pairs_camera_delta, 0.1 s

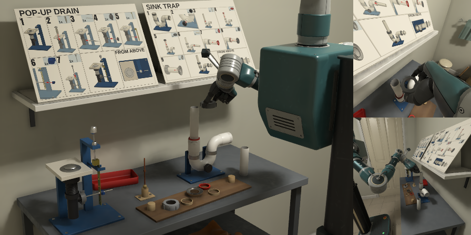R 116 -53 1745, -49 69 53, 54 -23 81, 31, tips 14 15 124, 14 77 126, 6 45 64, -10 43 57, -21 41 52. Base. Camera 757, 0 -96 -29

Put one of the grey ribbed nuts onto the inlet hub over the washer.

position x=-14 y=-2 z=+8 grip=-15 thumb thumb_x=+2 thumb_y=+16 thumb_z=-3 index index_x=+2 index_y=-16 index_z=-3 middle middle_x=+0 middle_y=+0 middle_z=+0 ring ring_x=+0 ring_y=+0 ring_z=+0 little little_x=+0 little_y=+0 little_z=+0 | base forward=+0 left=+0 turn_left=+0.0
